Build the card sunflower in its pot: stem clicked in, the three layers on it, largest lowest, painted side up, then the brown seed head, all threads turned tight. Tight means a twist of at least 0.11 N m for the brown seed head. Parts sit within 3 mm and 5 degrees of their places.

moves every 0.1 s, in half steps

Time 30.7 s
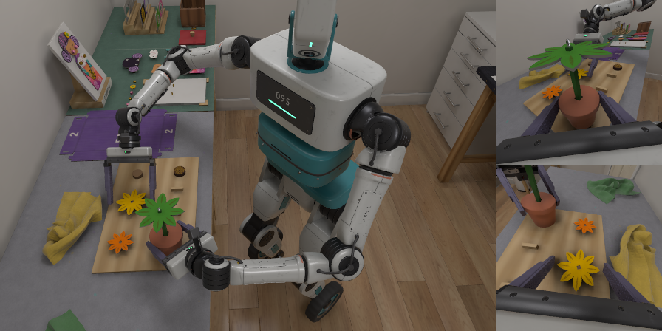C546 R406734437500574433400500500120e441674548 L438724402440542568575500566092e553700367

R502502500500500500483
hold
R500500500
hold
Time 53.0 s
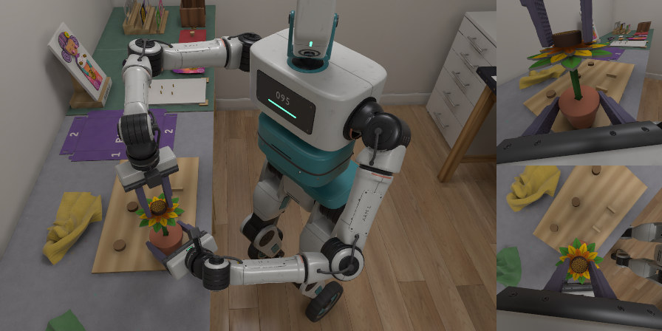C546 R440692399500600500586500551047e431628474 L438724402440542568575500566092e553700367

hold
R500500500500454500500
R500500500500408500500
R500498500500392500500
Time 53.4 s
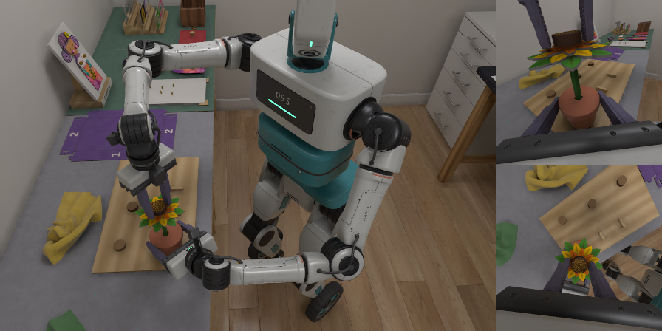C546 R440692399500600500564500577047e431629474 L438724402440542568575500566092e553700367

R500498500500392500500
R500500502500392500500
R500500500500392500500
R500500500500392500500
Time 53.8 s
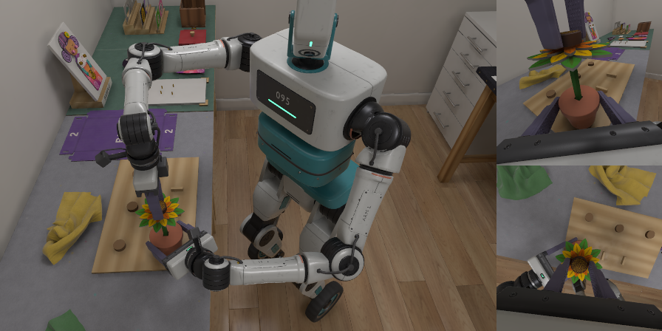C546 R440692400500600500488500599047e431631474 L438724402440542568575500566092e553700367

R500500500500392500500
R500500500500392500500
R500498500500392500500
R500498500500392500500
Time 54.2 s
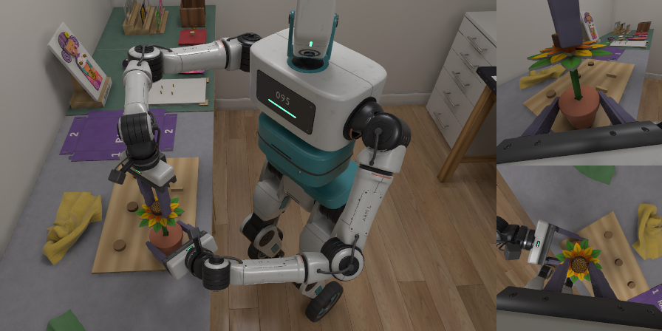C546 R440692400500600500419500559047e430632473 L438724402440542568575500566092e553700367

R500500500498392500500
R500500500498392500500
R500500500500392500500
R500500500502390500500
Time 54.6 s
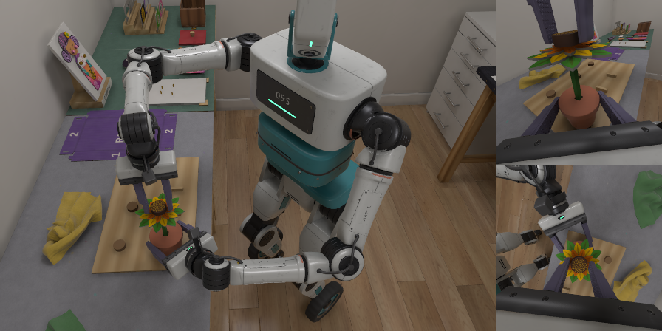C546 R440692400500600500404500472047e430634474 L438724402440542568575500566092e553700367

R500500500500390500500
R500500500500392500500
R500500500500392500500
R500498498500392500500
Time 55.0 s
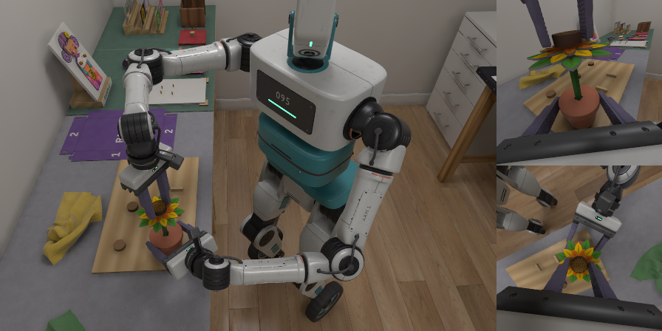C546 R440692399500600500456500410047e430635473 L438724402440542568575500566092e553700367

R500498500500392500500
R500500500500392500500
R500500500500392500500
R500500500500392500500
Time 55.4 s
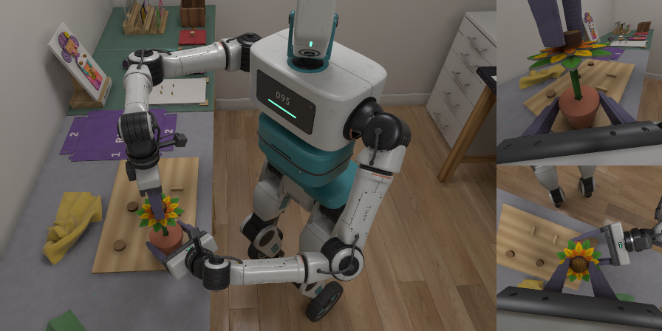C546 R440691399500600500525500403047e430635473 L438724402440542568575500566092e553700367

R500500500500392500500
R500500500502392500500
R500500500502398500489
R500500500500428500500
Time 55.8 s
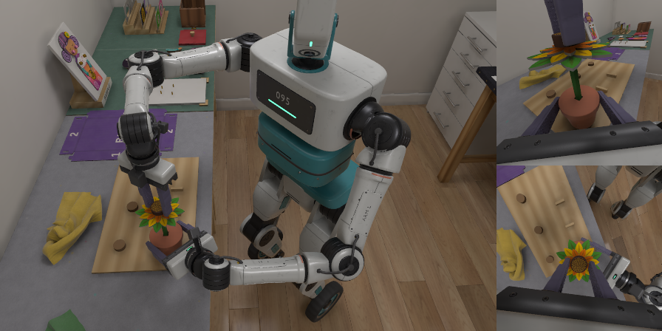C546 R441691399500600500590500457047e430636473 L438724402440542568575500566092e553700367

R500500500500460500500
R500500500500484500500
hold
R500500500
hold
R500500500500500500496
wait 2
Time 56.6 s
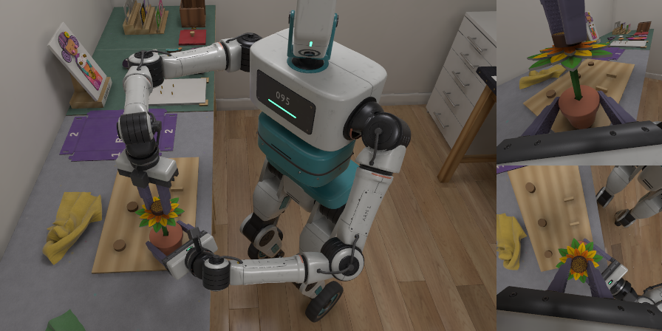C546 R440691399500600500595500468039e430636473 L438724402440542568575500566092e553700367

R500500500500546500500
R500500500500592500500
R500500500500608500500e500492502
R500500500500610500500
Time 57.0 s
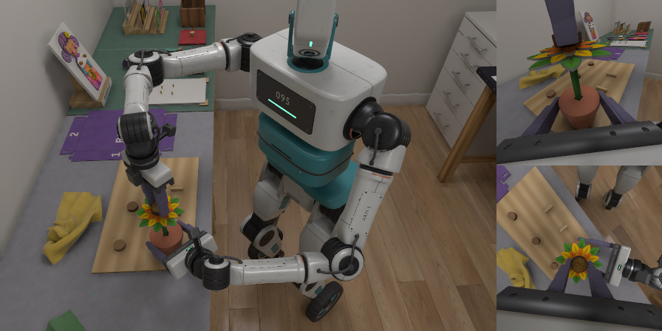C546 R440691399500600500572500430039e430636473 L438724402440542568575500566092e553700367

R500500500500612500500
R500500500500610500500
R500500500500610500500
R500500500500610500500
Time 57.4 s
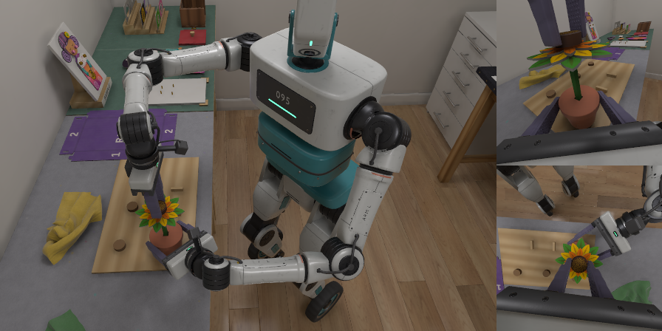C546 R440691400500600500486500401039e430635473 L438724402440542568575500566092e553700367

R500500500500610500500
R500500500500610500500
R500500500500610500500
R500500500500610500500e502488500
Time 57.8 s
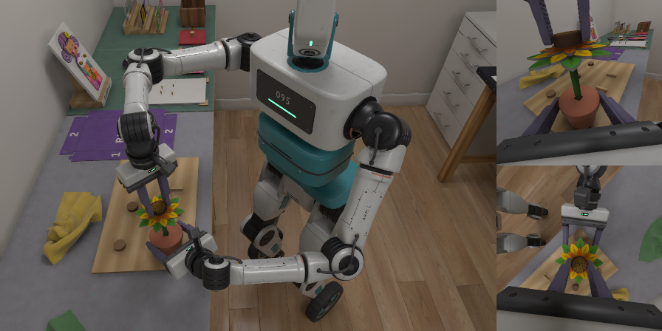C546 R440692400500600500417500444039e430634473 L438724402440542568575500566092e553700367

R500500500500612500500
R500500500500612500500
R500500500500610500500
R500500500500610500500
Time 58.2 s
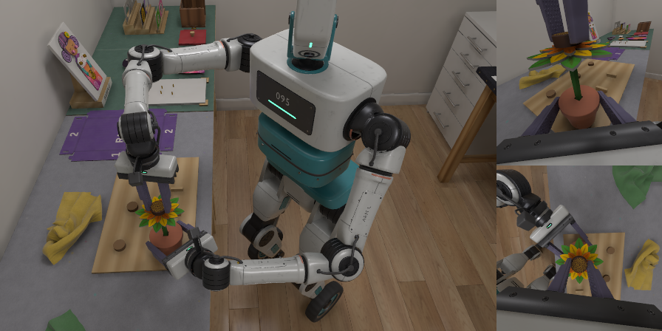C546 R440692400500600500401500514039e430632474 L438724402440542568575500566092e553700367

R500500500500610500500
R500500500500610500500
R500500500500610500500
R500500500500610500500
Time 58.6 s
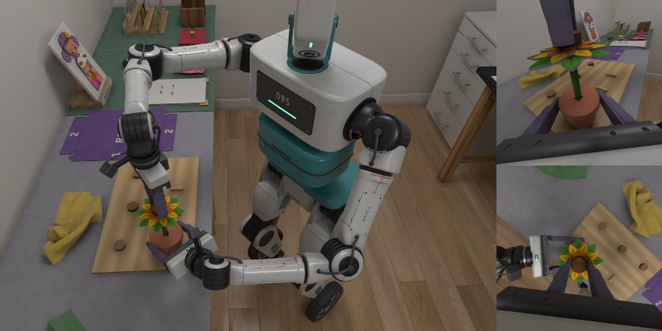C546 R440692400500600500443500582039e430631474 L438724402440542568575500566092e553700367

R500500500500610500500
R500500500500610500500
R500500500500610500500
R500500500500610500500
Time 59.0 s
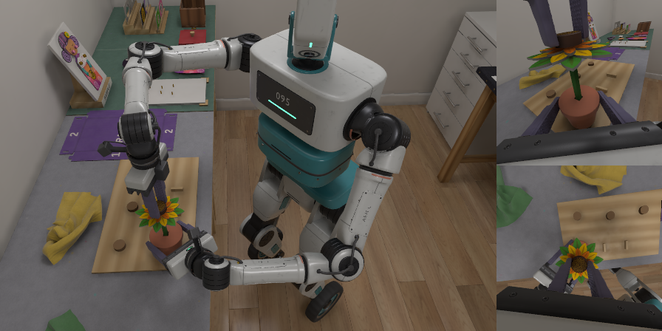C546 R440692400500600500533500594039e431630474 L438724402440542568575500566092e553700367

R500500500500612500500
R500500500500604500510e502486500
R500500500500564500508
R500500500500522500500
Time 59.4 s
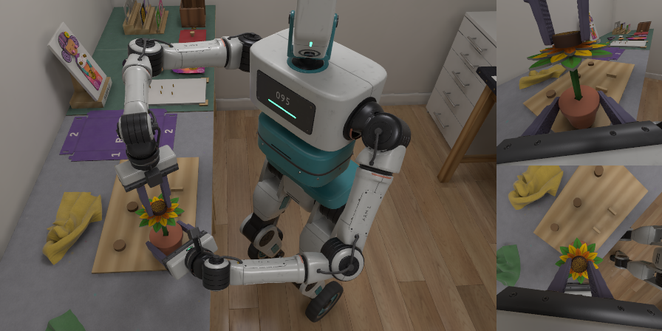C546 R440692400500600500584500554039e431628474 L438724402440542568575500566092e553700367

hold
hold
hold
hold
hold
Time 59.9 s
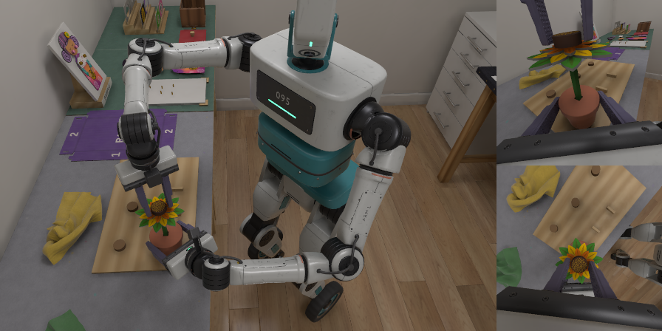C546 R440692400500600500586500551047e431628474 L438724402440542568575500566092e553700367

R500500500500454500500
R500500500500410500500
R500500500500394500500
R500500500500392500500
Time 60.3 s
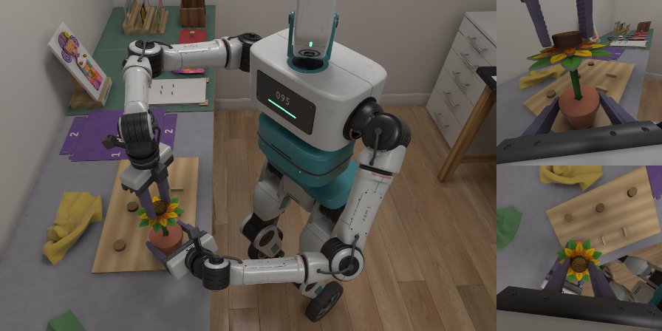C546 R440692399500600500539500592047e431629474 L438724402440542568575500566092e553700367

R500500500500392500500
R500500500500392500500
R500500500500390500500
R500500500500390500500
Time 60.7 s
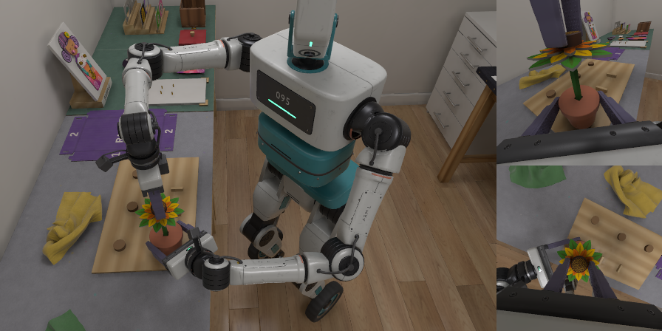C546 R440692400500600500459500591047e431631474 L438724402440542568575500566092e553700367

R500500500500392500500
R500500500500392500500
R500500500500392500500
R500500500500392500500
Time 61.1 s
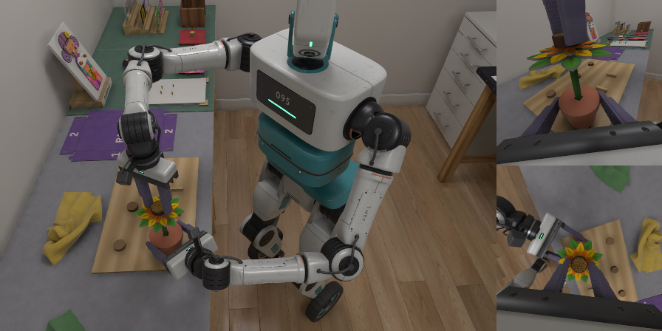C546 R440692400500600500405500533047e430632474 L438724402440542568575500566092e553700367

R500500500500392500500
R500500500500392500500
R500500500500392500500
R500500500500392500500
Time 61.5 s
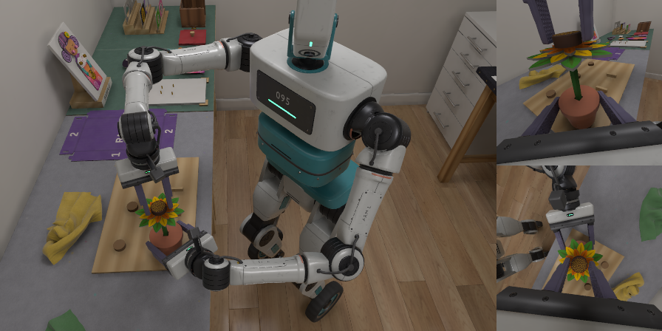C546 R440691400500600500407500462047e430634474 L438724402440542568575500566092e553700367

R500500500500392500500
R500500500500392500500
R500500500502392500500
R500500500502392500500
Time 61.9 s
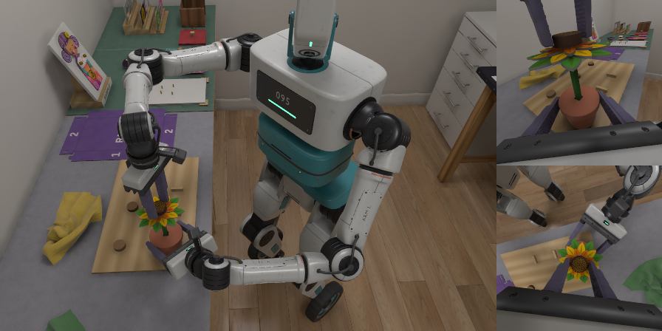C546 R440691400500600500474500404047e430635473 L438724402440542568575500566092e553700367

R500500498500390500500
R500500500500392500500
R500500500500392500500
R500500500500392500500
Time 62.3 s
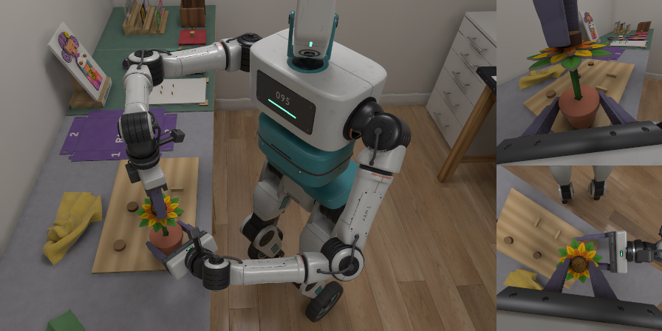C546 R440691399500600500553500415047e430636473 L438724402440542568575500566092e553700367

R500502500500392500500
R500502500500398500489
R500500500502428500500
R500498500502460500500
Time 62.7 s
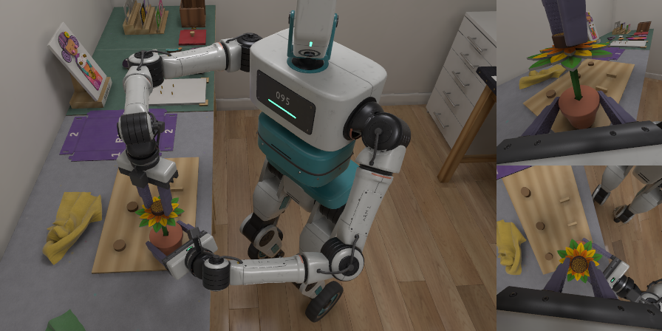C546 R440692400500600500593500463039e430636473 L438724402440542568575500566092e553700367

R500500500500484500500
hold
hold
R500500500500500500496 L500500500500500500500
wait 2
R500500500500546500500
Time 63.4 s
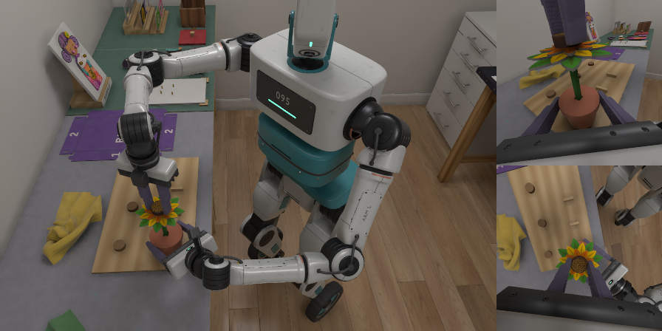C546 R440692400500600500594500467039e430636473 L438724402440542568575500566092e553700367

R500500500500592500500
R500500500500608500500e500492502
R500500500500610500500
R500500500500610500500
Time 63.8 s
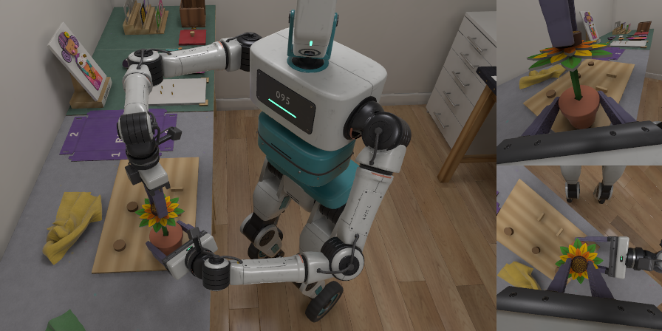C546 R440692400500600500546500411039e430635473 L438724402440542568575500566092e553700367

R500500500500610500500
R500500500500610500500
R500500500500610500500
R500500500500612500500
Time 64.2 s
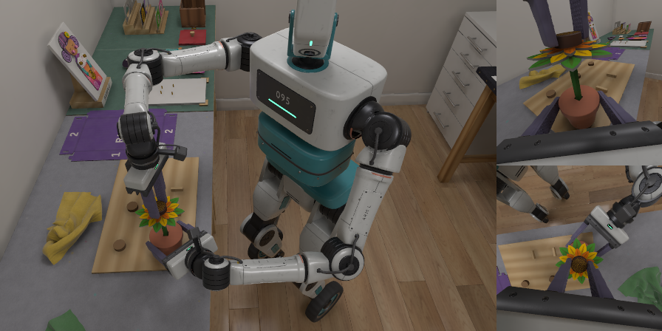C546 R440692400500600500465500406039e430635473 L438724402440542568575500566092e553700367

R500500500500612500500
R500500500500610500500
R500500500500610500500e502488500
R500500500500610500500
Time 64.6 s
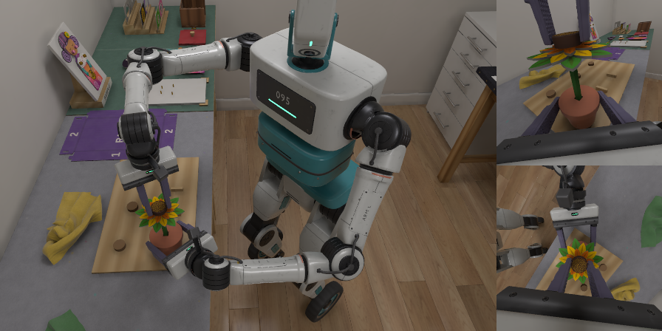C546 R440692399500600500407500463039e430633474 L438724402440542568575500566092e553700367

R500500500500610500500
R500500500500610500500
R500500500500610500500
R500500500500610500500
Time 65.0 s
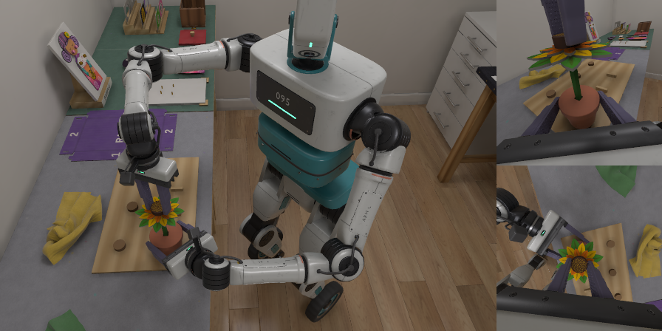C546 R440692400500600500406500534039e430632474 L438724402440542568575500566092e553700367

R500500500500610500500
R500500500500610500500
R500500500500610500500
R500500500500612500500
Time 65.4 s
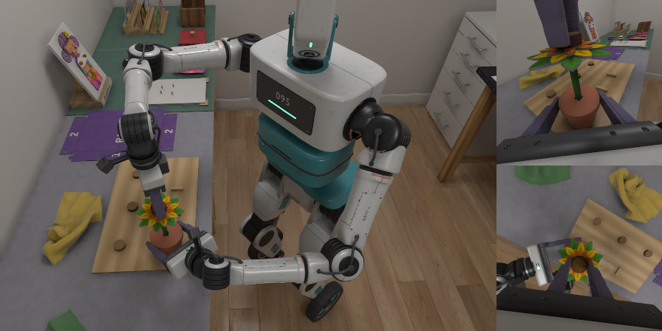C546 R440692400500600500472500596039e431631474 L438724402440542568575500566092e553700367

R500500500500612500500
R500500500500610500500
R500500500500610500500
R500500500500610500500
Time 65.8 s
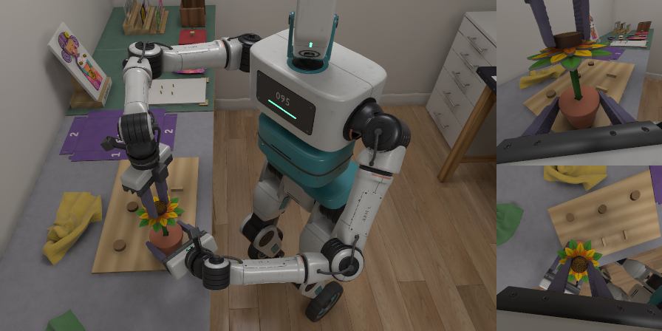C546 R440692400500600500553500585039e431630474 L438724402440542568575500566092e553700367

R500500500500602500510
R500500500500564500508
R500500500500524500500
hold
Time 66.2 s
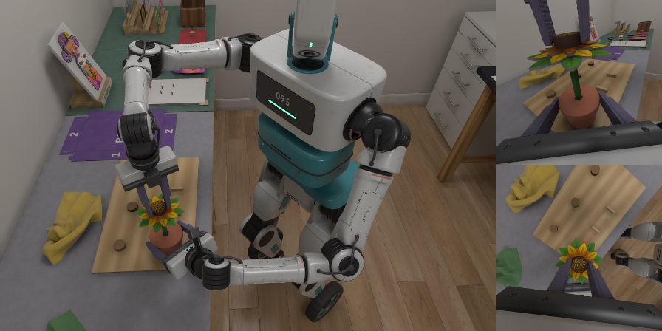C546 R440692400500600500587500550039e431629474 L438724402440542568575500566092e553700367

hold
hold
hold
hold
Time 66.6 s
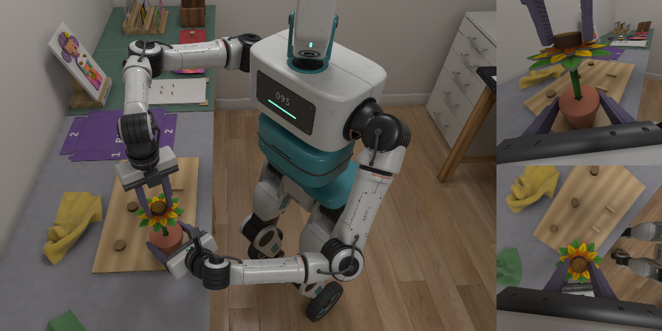C546 R440692400500600500587500550047e431629474 L438724402440542568575500566092e553700367

hold
hold
R500500500500454500500e500498500
R500500500500408500500
R500500500500392500500
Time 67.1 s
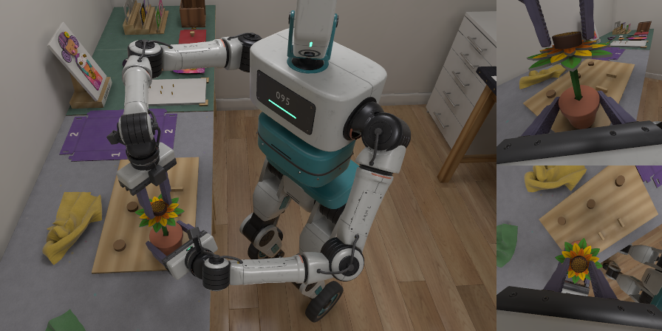C546 R440692400500600500565500576047e431629474 L438724402440542568575500566092e553700367

R500500500500392500500
R500500500500392500500
R500500500500392500500
R500500500500392500500
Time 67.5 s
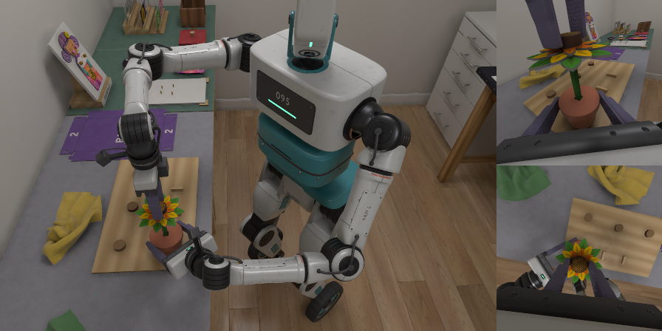C546 R440692400500600500479500598047e431631474 L438724402440542568575500566092e553700367

R500500500500392500500
R500500500500392500500
R500500500500390500500
R500500500500390500500
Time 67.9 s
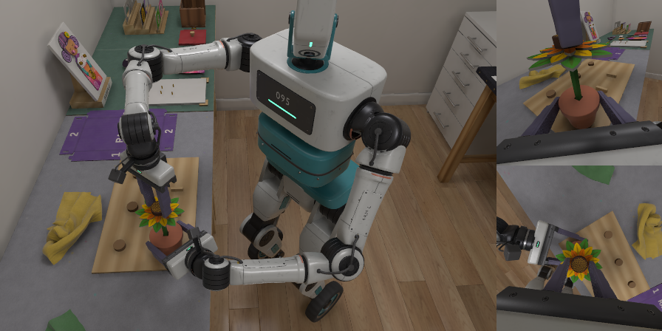C546 R440692400500600500414500551047e430632473 L438724402440542568575500566092e553700367

R500500500500392500500
R500500498500392500500
R500500500500392498500
R500500500500392498500
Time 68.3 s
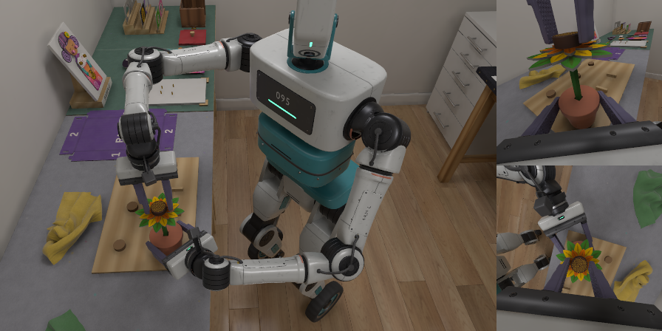C546 R441692399500600500402500482047e430634473 L438724402440542568575500566092e553700367

R500500500500392500500
R500500500500392500500
R500500500500392500500
R500500500500392500500
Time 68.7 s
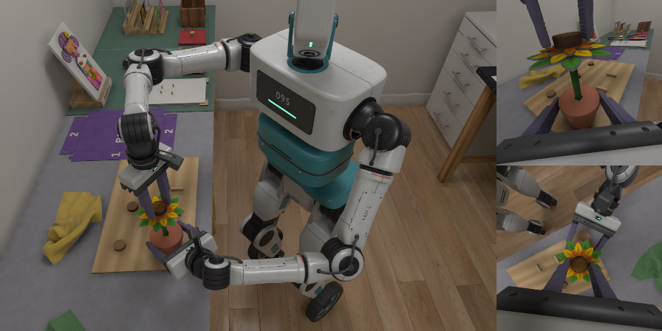C546 R441692400500600500454500411047e430635473 L438724402440542568575500566092e553700367

R500500500500392500500
R500500500500390500500
R500500500500390500500
R500500500500392500500
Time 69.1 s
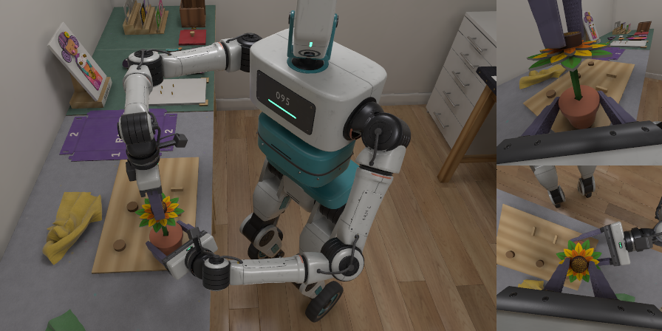C546 R440692399500600500535500406047e430636473 L438724402440542568575500566092e553700367

R500500500500398500489
R500500500500428500500
R500500500500462500500
R500500500500484500500
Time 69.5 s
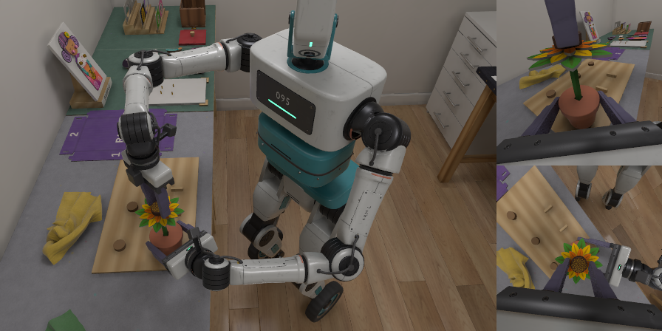C546 R440692399500600500573500431040e430636473 L438724402440542568575500566092e553700367

hold
hold
hold
R500500500502500500496
hold
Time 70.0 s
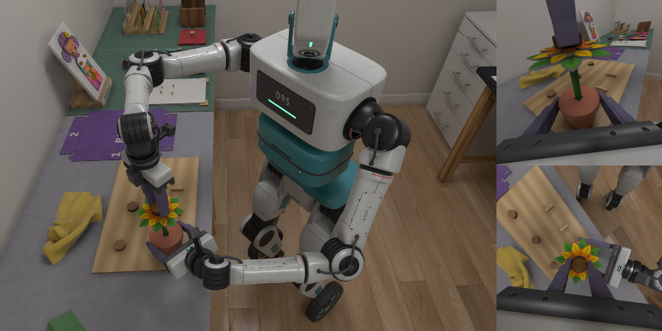C546 R440692399500600500573500432039e430636473 L438724402440542568575500566092e553700367

hold
R500500500500546500500
R500500500500592500500e500492502
R500500500500610500500
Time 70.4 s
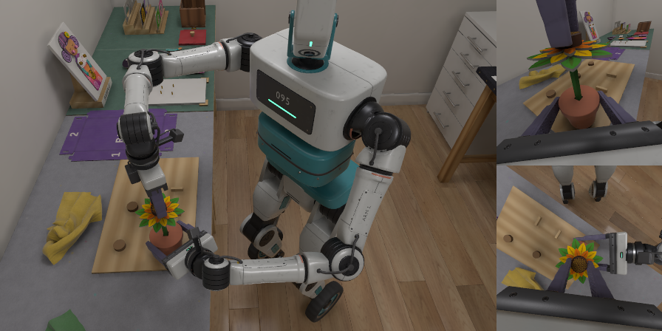C546 R440692399500600500537500407039e430636473 L438724402440542568575500566092e553700367

R500500500500610500500
R500500500500610500500
R500500500502610500500
R500500500502610500500
